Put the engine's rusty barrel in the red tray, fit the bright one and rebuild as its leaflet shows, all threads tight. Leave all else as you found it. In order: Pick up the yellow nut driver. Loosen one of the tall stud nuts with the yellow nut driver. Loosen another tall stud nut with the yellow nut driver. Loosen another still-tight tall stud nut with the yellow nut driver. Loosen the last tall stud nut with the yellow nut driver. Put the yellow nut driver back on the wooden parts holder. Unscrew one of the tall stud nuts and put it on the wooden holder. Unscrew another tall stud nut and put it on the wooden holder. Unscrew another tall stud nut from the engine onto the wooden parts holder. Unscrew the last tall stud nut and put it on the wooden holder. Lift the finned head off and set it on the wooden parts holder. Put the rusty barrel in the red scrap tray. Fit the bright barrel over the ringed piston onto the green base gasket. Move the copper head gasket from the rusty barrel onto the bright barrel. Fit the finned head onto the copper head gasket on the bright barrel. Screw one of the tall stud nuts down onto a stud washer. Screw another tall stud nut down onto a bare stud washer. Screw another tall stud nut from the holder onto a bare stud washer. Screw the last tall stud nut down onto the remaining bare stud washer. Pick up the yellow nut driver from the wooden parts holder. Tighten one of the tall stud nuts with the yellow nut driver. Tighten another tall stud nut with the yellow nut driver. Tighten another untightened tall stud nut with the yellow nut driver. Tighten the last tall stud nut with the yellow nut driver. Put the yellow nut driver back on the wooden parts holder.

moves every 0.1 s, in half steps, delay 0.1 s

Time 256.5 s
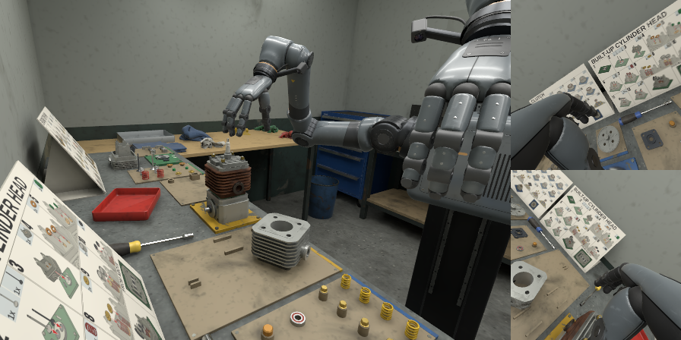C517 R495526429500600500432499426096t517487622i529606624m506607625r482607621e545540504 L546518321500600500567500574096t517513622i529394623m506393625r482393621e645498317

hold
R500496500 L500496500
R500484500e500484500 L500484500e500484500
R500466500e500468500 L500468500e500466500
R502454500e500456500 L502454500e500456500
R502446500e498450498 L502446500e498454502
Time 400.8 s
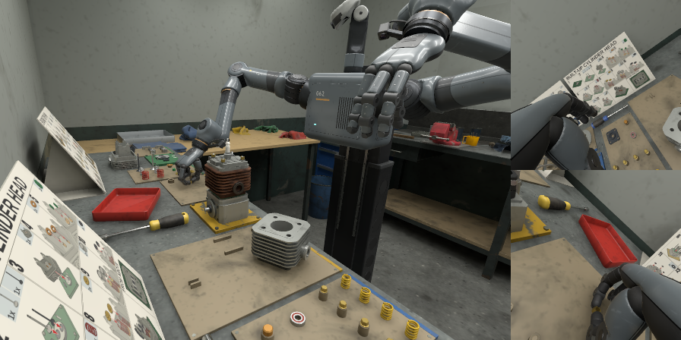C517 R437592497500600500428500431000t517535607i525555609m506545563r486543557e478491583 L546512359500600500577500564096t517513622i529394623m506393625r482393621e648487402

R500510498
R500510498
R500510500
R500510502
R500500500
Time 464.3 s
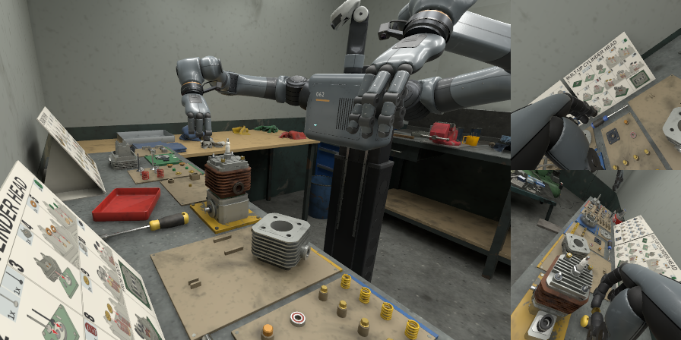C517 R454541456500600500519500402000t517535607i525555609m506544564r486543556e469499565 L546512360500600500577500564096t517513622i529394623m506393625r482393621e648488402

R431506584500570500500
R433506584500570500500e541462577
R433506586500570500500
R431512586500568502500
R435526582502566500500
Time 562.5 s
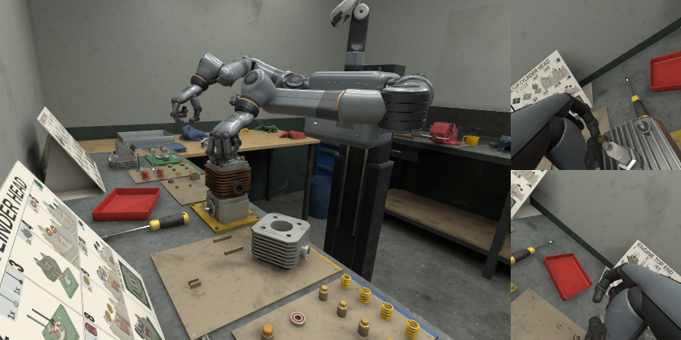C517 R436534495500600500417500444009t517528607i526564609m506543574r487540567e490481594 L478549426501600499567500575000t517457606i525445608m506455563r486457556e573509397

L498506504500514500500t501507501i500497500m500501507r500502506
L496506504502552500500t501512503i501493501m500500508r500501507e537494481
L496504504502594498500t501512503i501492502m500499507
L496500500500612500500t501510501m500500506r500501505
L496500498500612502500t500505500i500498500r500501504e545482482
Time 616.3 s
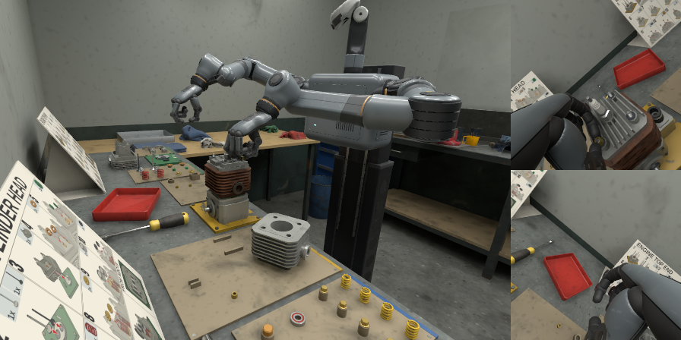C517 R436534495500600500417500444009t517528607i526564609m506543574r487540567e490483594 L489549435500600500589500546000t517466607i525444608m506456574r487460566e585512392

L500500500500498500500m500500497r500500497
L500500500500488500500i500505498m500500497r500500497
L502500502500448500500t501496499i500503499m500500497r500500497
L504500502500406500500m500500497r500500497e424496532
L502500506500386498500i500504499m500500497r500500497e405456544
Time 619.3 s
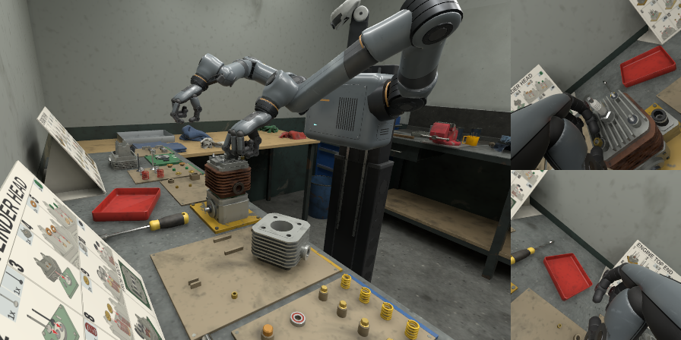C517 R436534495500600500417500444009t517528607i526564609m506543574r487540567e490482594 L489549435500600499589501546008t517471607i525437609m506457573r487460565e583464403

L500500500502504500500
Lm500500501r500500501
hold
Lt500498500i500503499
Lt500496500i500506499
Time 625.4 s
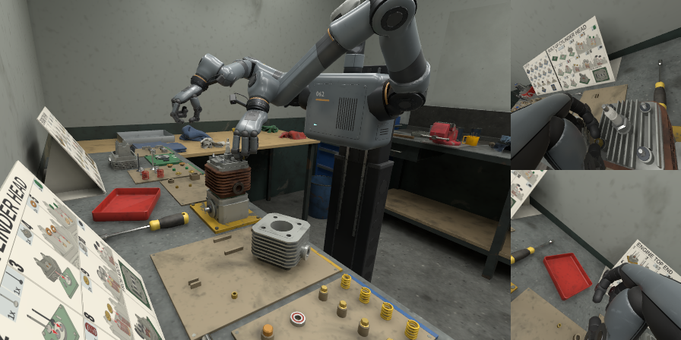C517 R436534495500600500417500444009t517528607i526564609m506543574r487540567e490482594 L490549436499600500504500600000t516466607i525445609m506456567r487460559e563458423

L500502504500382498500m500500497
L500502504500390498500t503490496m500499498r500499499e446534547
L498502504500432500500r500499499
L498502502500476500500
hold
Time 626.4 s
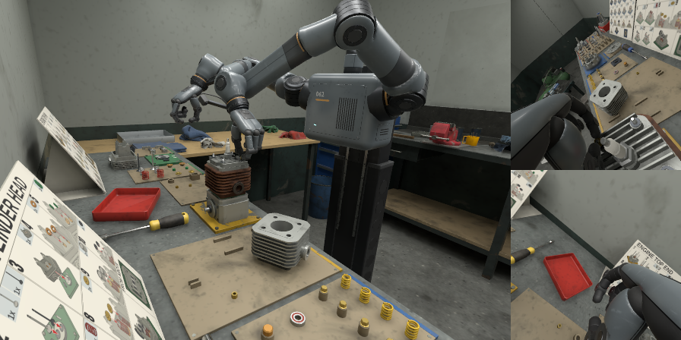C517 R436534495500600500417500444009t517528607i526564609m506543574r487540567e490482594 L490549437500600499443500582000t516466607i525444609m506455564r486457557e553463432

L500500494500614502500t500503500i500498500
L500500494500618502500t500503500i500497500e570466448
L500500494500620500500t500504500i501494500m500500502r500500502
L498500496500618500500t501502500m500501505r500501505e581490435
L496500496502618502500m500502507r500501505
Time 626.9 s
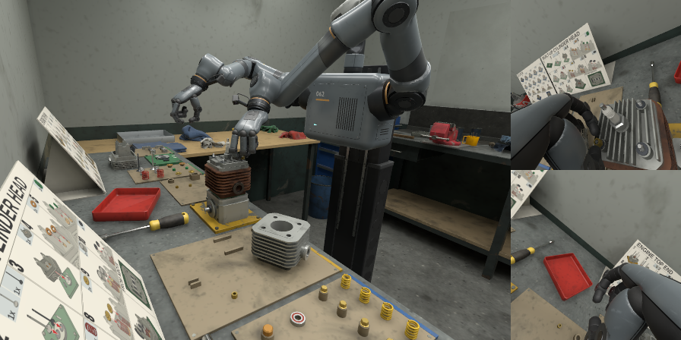C517 R436534495500600500417500444009t517528607i526564609m506543574r487540567e490482594 L490549436500600499554500584007t516470607i525438609m506455566r487459559e572455418

L496500496502610502500m500501507r500501506e579514437
L500500496500570502500t501500500m500500506r500501505
hold
Lr500500502
Lm500500501
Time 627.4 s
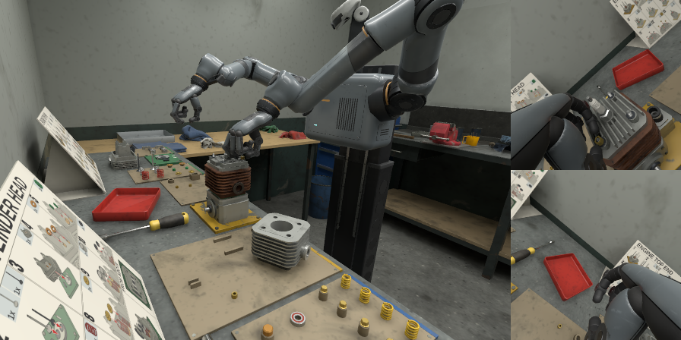C517 R436534495500600500417500444009t517528607i526564609m506543574r487540567e490482594 L489549435500600500590501544007t517470607i525437609m506456574r487460566e583457409

hold
hold
hold
L500500498
hold
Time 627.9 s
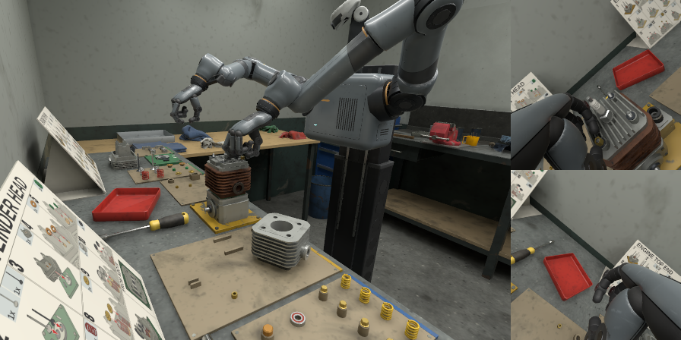C517 R436534495500600500417500444009t517528607i526564609m506543574r487540567e490482594 L489549435499600500589501545007t517470607i525437609m506456575r487460566e583457409

hold
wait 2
Lt500495500i499505500
L502500500
Li499505500
Lt500498500i499505500
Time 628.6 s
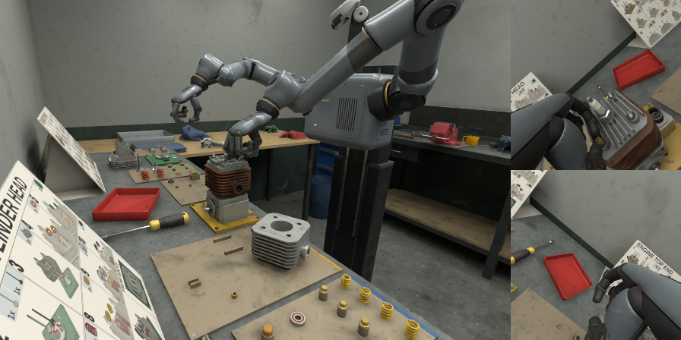C517 R436534495500600500417500444009t517528607i526564609m506543574r487540567e490482594 L489549435499600500589501545001t517466607i525442609m506456575r487460566e583457409

Lt500503500i499505500
Lt500502500i500501500
L500502500500498500500t501497498i500503497m500500499r500500499
Lt501494498i500505496m500500497r500500497
L502500500500498500500t501496499i500503498
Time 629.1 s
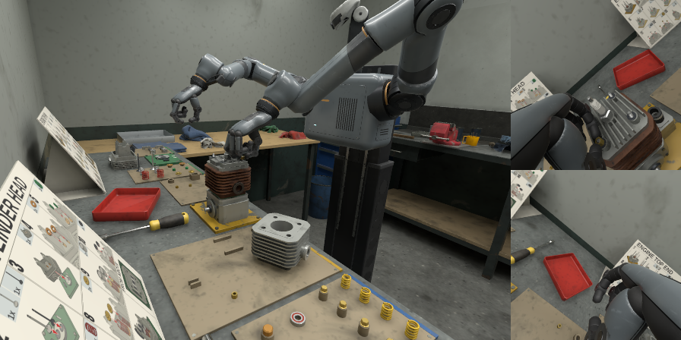C517 R436534495500600500417500444009t517528607i526564609m506543574r487540567e490482594 L489549435499600500589501545000t517467607i525445609m506456575r487460566e583457409

L502498500500488500500i500504499m500500497r500500497
L502500502502448500500t501496499m500500497r500500497
L504500504502406500500i500505498m500500497r500500497e434484554
L504500506500384498500t501495498i500505497m500500497r500500497
L502500506498380498500t501494498i500506497m500500497r500500497
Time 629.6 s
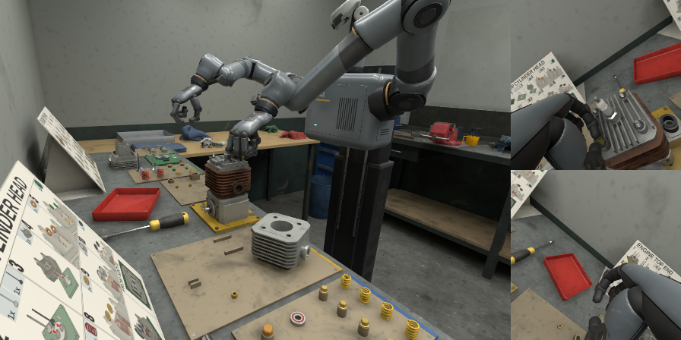C517 R436534495500600500417500444009t517528607i526564609m506543574r487540567e490482594 L490549435499600501566500575000t517466607i525446609m506456570r487460561e576455414

L500500506498380498500t502493497i500507496m500500497e419516567
L500500506500382498500t502492497m500500497r500499498
L499500506500382498500t503491496i499508495m500500497
L497500506500388498500t503490496m500499498r500499499e443542541
L496500504500430498500r500499499
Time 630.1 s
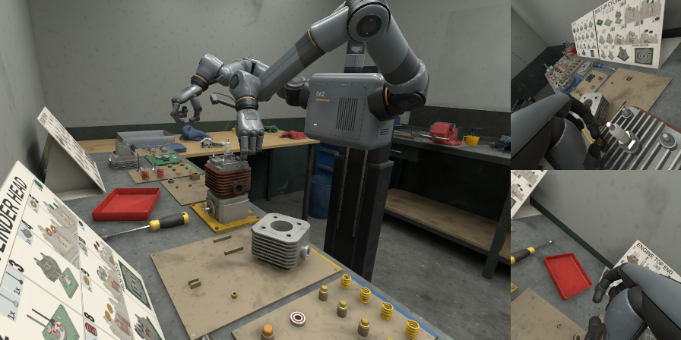C517 R436534495500600500417500444009t517528607i526564609m506543574r487540567e490482594 L491549436499600500452500588000t515466608i525446609m506456564r487459558e554462432

Lm500499499r500499499
L496500500500496500500
hold
hold
L498500498500504500500t503493497i499507496
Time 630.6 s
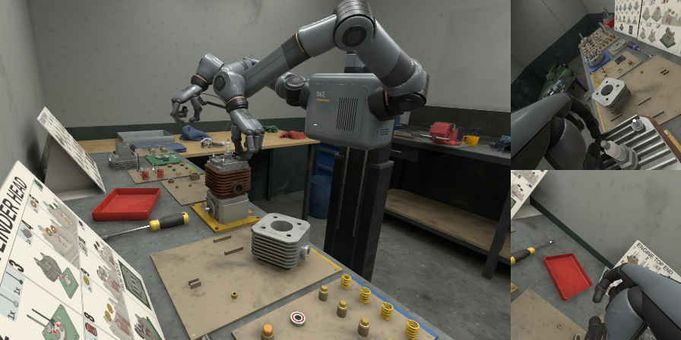C517 R436534495500600500417500444009t517528607i526564609m506543574r487540567e490482594 L491549437500600500435500576000t515465608i525446609m506455563r486458557e552464433

L498500498500516500500t501498499i500503499
L498500496500556502500t500501500i500499500
L498502494500596502500t500502500e544462472
L499502492500614500500t500503500i500498500
L500500494500618500500t500503500i500497500
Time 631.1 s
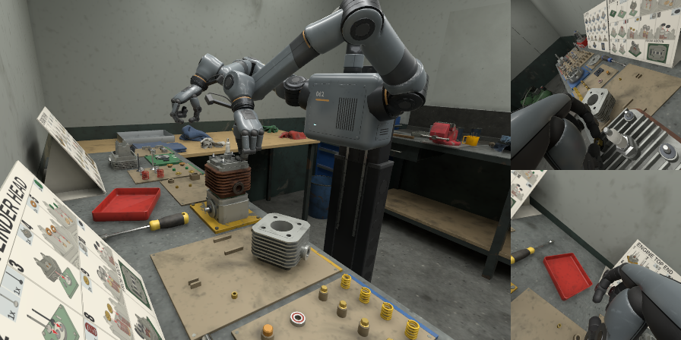C517 R436534495500600500417500444009t517528607i526564609m506543574r487540567e490482594 L490549436500600500480500598001t515467608i525444609m506455563r486458557e560457427

L498500494500618502500t501505500i501493500m500501502r500501502e577478441
L498500494500618502500t501503500m500501506r500501505
L498500496502618502500t501501500r500502506e585504431
L498500496502610502500t501499500m500500506r500501506
L500500496500568502500t501499500m500500506r500500505
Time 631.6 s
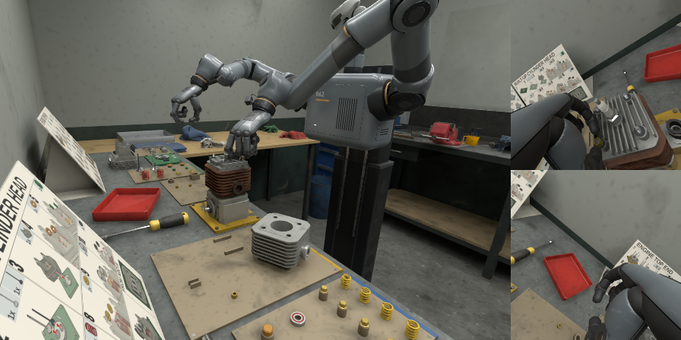C517 R436534495500600500417500444009t517528607i526564609m506543574r487540567e490482594 L489549435500600500579500562008t516471608i525437609m506456569r487460562e581456410

L500500498500524502500m500500505
Lr500500502
hold
hold
hold
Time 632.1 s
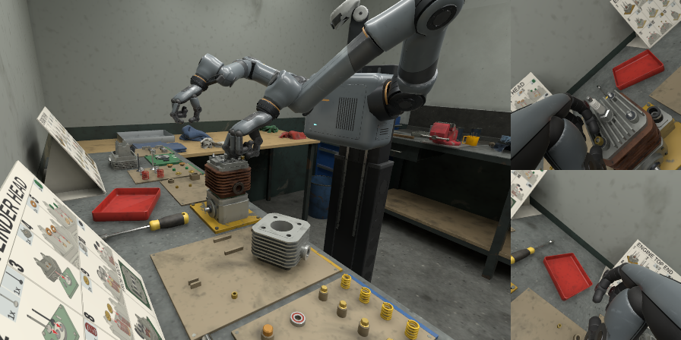C517 R436534495500600500417500444009t517528607i526564609m506543574r487540567e490482594 L489549435500600500589501545007t517470608i525437609m506456574r487460566e583457408

Lt500496500i499506499
L498502498
Lt500496500i499505500
Li499505500
Lt501502500i500505500
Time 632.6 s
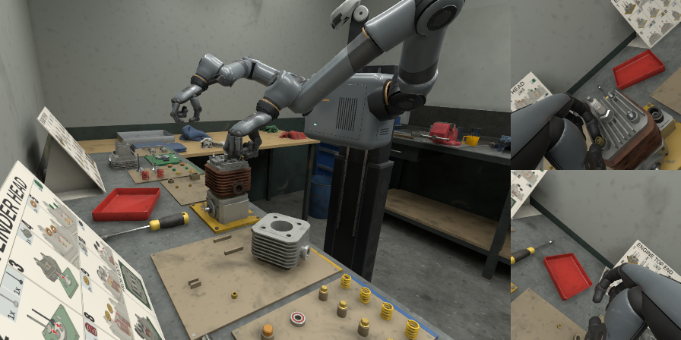C517 R436534495500600500417500444009t517528607i526564609m506543574r487540567e490482594 L489549435499600500589501545000t517466608i525443609m506456574r487460566e583457408

Lt501502500i500501500
L502500500500498500500t501497499i500503498
L502500502t501493497i500505496m500500497r500500497
L502500502500496500500t500496498i500503498
L502500502500488500500t501496498i500504498m500500497r500500497
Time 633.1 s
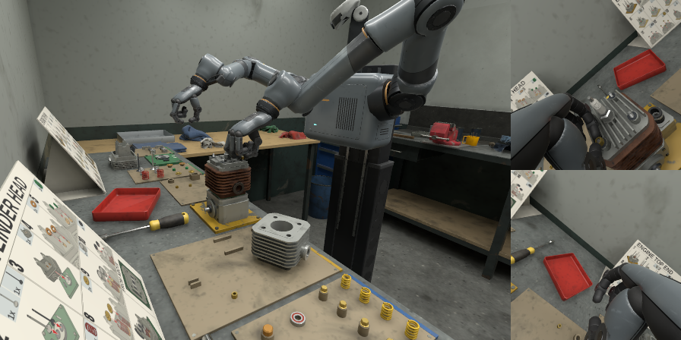C517 R436534495500600500417500444009t517528607i526564609m506543574r487540567e490482594 L489549435499600500589501546000t517466607i525445609m506456574r487460566e583457408

L502500502500448498500t501495499i500505498m500500497r500500497e464486531
L502498504502406498500t501495498m500500497r500500497
L503498508500386500500t501494498i499506497m500500497r500500497e419488569
L501498508498380500500t502494497i499506496m500500497r500500497e416498573
L501498508498380498500t503493497i499506496m500500497e419514569
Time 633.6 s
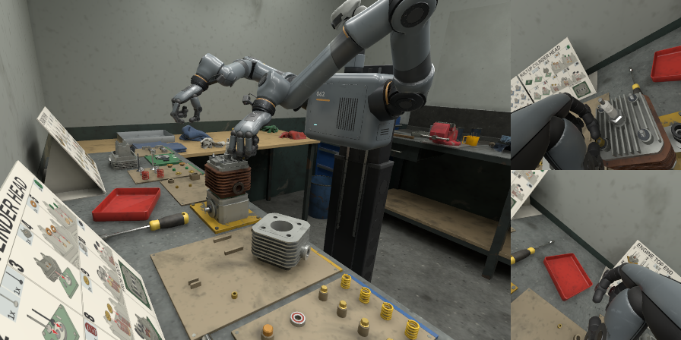C517 R436534495500600500417500444009t517528607i526564609m506543574r487540567e490482594 L490549435499600501538500593000t515464607i524447608m506456568r487460560e567455422

L499498508500382498500i499507496m500500497r500499498e425530558
L497498508500382498500t504493497m500500497e432540550
L495500508500388498500t504492497i499508496m500499498r500499499e441544541
L493500507500430498500t504491496i499509495r500499499
Lr500499499
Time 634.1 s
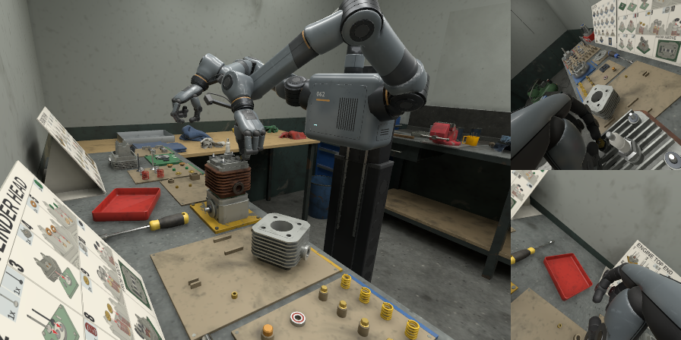C517 R437534495500600500417500444009t517528607i526564609m506543574r487540567e490482594 L491549437500600500439500579000t514462607i524447609m506455564r487458558e553463433

L494502500500496500500
hold
L492502501
L496502500
hold
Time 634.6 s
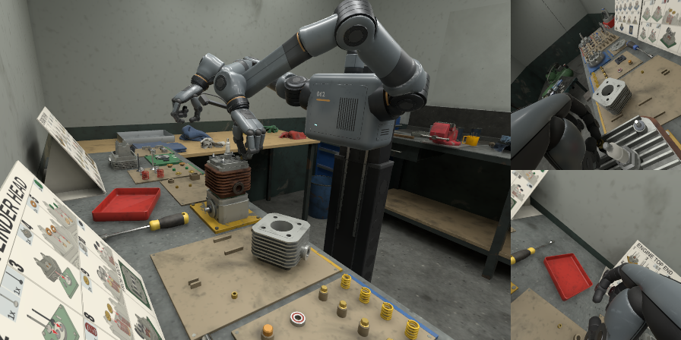C517 R437534495500600500417500444009t517528607i526564609m506543574r487540567e490482594 L491549437500600500435500576000t515457604i524448609m506455564r486458557e553463433

hold
hold
L492502503500504500500i499509495
L490502501500516500500t504499500i500506496m500501501r500500501
L490502499500554502500t503506503i500497499m500501505r500501505
L492502497500596502500t502511504i501490500m500501510r500502507
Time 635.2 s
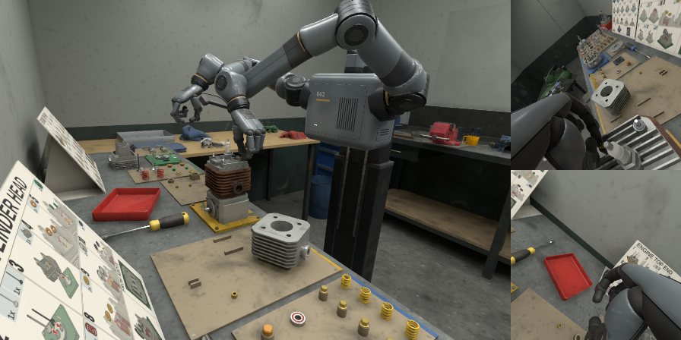C517 R437534495500600500417500444009t517528607i526564609m506543574r487540567e490482594 L491549436500600500439500579000t515457604i524449609m506455564r486458557e553463432

L492502495500616500500t502513504i501489500r500501506e559462461
L492504495500620500500t503513504m500500506r500501505e566466454
L492502495500620500500t504509502e575478442
L498500496500620502500t501502500r500500502e583492431
L500500496500618502500t500498499r500500501
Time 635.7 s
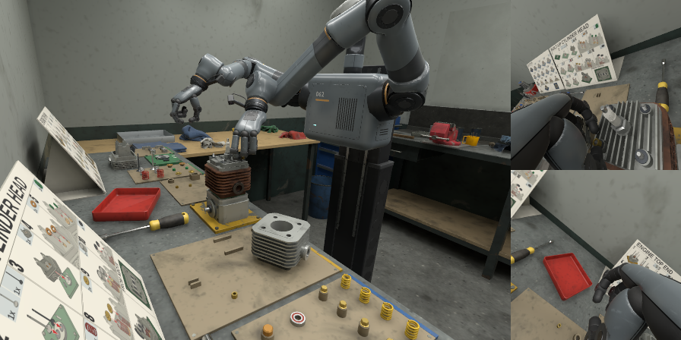C517 R436535496500600500417500444009t517528607i526564609m506543574r487540567e490482594 L489549435500600500545500589010t518473608i525437609m506456575r487460566e572455417

R504498498 L502500496502610502500t499497499i500501500e579516435
L500500496502570502500
L500500498500526502500
L498500500500506500500
R498500504 L498498504
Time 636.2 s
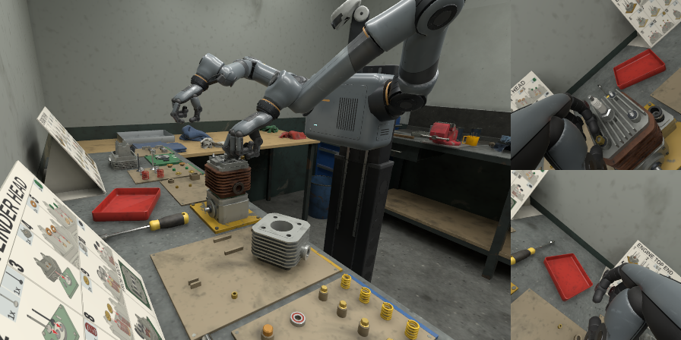C517 R436534495500600500417500444009t517528607i526564609m506543574r487540567e490482594 L489549434500600500589500545006t517470607i525438609m506456575r487460567e583457409

hold
Lt500499500i500502500
Lt500497500i500504500
Li500504500
L498500502t500496500i500505500
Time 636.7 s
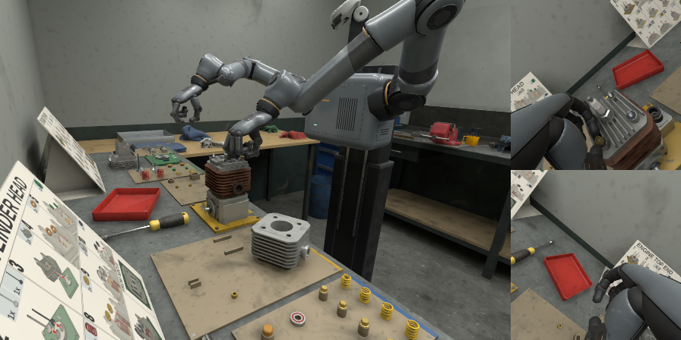C517 R436534495500600500417500444009t517528607i526564609m506543574r487540567e490482594 L489549435500600500590500544003t517468608i525441609m506456575r487460567e583457409

Li500505500
L500500500500498500500t500502500i500505500
R500500500 Lt500501500i500501500
Lt501497498i500502498m500500499r500500499
L502502500500498500500t501493497i500505496m500500497r500500497
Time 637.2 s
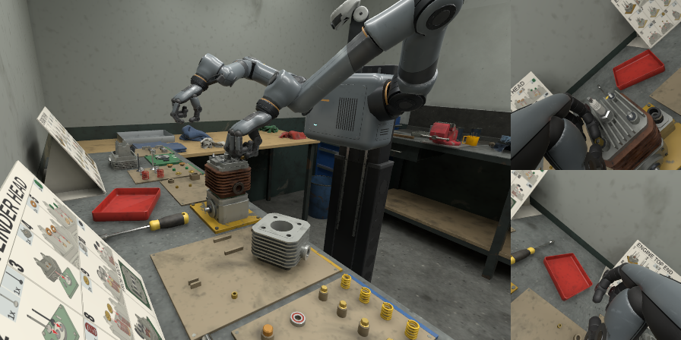C517 R436534495500600500417500444009t517528607i526564609m506543574r487540567e490482594 L489549435500600500589500545001t517468608i525445609m506456575r487460567e583457409

L502500500500496500500t501496498i500503498
L502500500500490500500t501496499i500504499m500500497r500500497
L502500502500458500500m500500497r500500497
L504500502500424500500i500504498m500500497r500500497e447486543
L504500504500408500500i500505497m500500497r500500497
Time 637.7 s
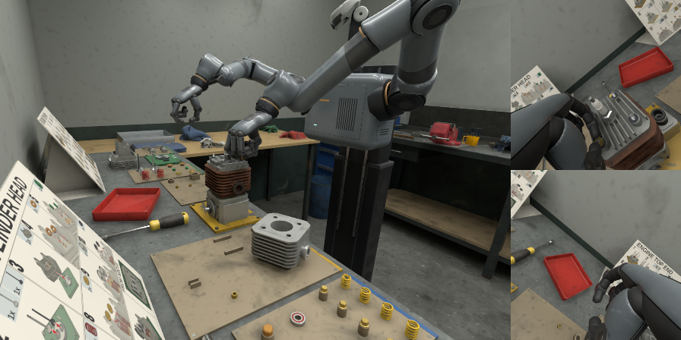C517 R436534495500600500417500444009t517528607i526564609m506543574r487540567e490482594 L489549435500600501581500558000t517466607i525445609m506456571r487460562e580457410

L502500506500404498500t501494498m500500497r500500497e433494558
L502500506500404498500i499506496m500500497
L502500506498406498500t502492497i499507496m500500497r500499498
L500500506498406498500i499508495m500500497e438522549
L499500506500404498500t503491496m500499498r500499499
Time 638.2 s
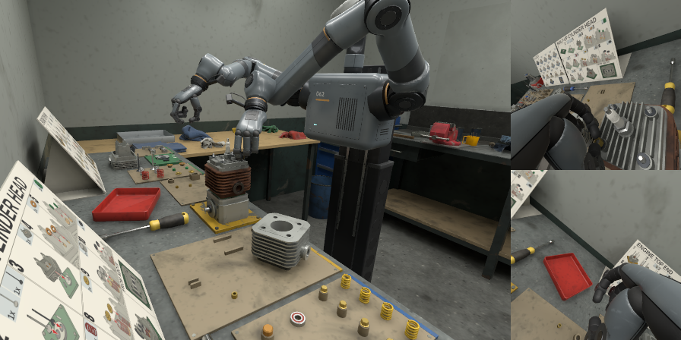C517 R436534495500600500417500444009t517528607i526564609m506543574r487540567e490482594 L490549436500600500499500600000t516466607i525445609m506456565r487459558e561458427

L499500506500404500500r500499499
L498500504500412500500m500499499r500499499e458532532
L496500504500444500500
hold
L498500500
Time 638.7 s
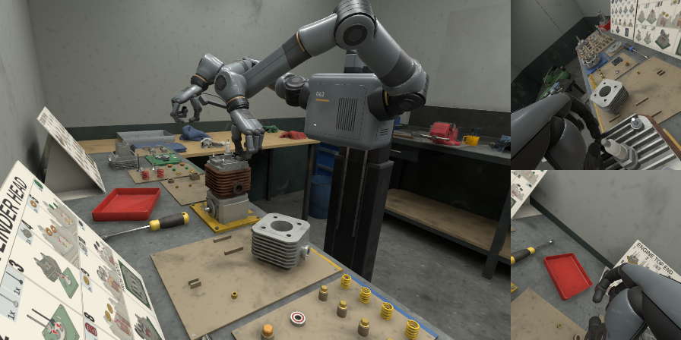C517 R436534495500600500417500444009t517528607i526564609m506543574r487540567e490482594 L491549437500600499435500576000t516465607i525445609m506455563r487458557e552464433

hold
Lt502494497i499507496
L498500498500504500500t501498499i500502499
L498500496500514500500t500501500i500499500
L498500494500554500500t500502500
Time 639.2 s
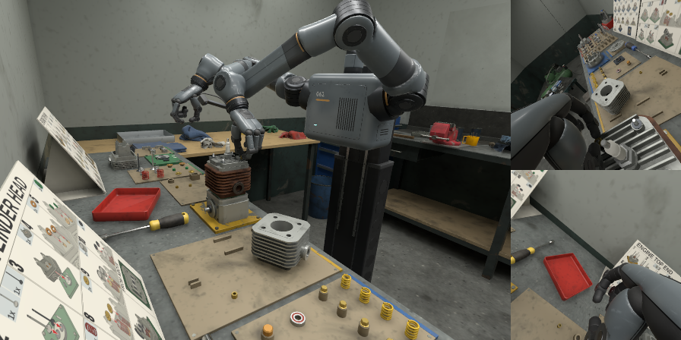C517 R436534495500600500417500444009t517528607i526564609m506543574r487540567e490482594 L490549437500600499438500579000t516466607i525445609m506455563r487458557e553463433

L497500492500596500500t500502500i500498500
L501500494500614500500t500503500i500497500e559460459
L501500494500618502500t501505500i501494500m500500502r500501502
L501502494500618502500m500501506r500501505e577476441
R500500498 L500502496500618500500t501502500m500500506r500502506
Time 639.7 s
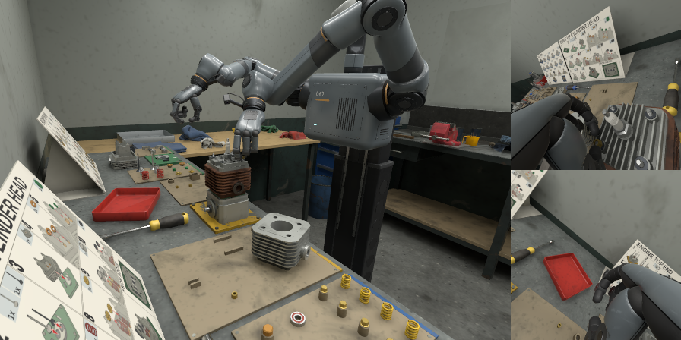C517 R436534495500600500417500444009t517528607i526564609m506543574r487540567e490482594 L490549435500600499534501594008t516471607i525439609m506455566r487459559e568455421

L498500498502618500500t501499500m500500506r500501506e585506431
R500500500 L496500498502610502500m500500505r500500505
L498500498500570502500m500501505r500500503
L500500498500526502500r500500502
hold
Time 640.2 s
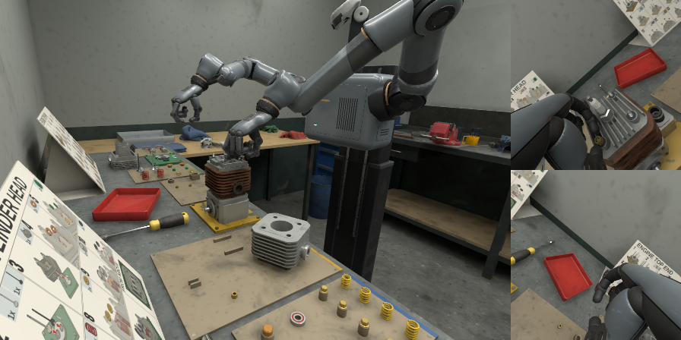C517 R437534495500600500417500444009t517528607i526564609m506543574r487540567e490482594 L489549435500600499589500545007t517470607i525438609m506456574r487460566e582457409

hold
hold
hold
Lt500496500i499505500
hold
